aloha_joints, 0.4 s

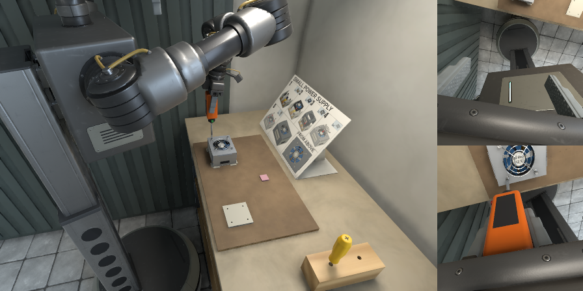R joints 106 0 -105 102 -66 21 33, 418 18 243, -16 6 -99, -34 -94 0, 42. L joints 169 14 -105 115 -46 69 -170, 270 59 593, 0 0 -100, -35 -94 0, 110. Torso joints 827. Base. Camera 1 -700 703, 42 66 -62, 85 -53 1
[2.941, 0.240, -1.840, 2.008, -0.802, 1.212, -2.970, 1.00, 1.847, 0.000, -1.835, 1.778, -1.161, 0.364, 0.582, 0.38, 0.827, 0.000, 0.000, 0.000]

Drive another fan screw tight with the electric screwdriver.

[2.939, 0.238, -1.846, 2.004, -0.803, 1.212, -2.977, 1.00, 1.832, -0.003, -1.846, 1.767, -1.156, 0.351, 0.572, 0.27, 0.826, 0.000, 0.000, -0.001]
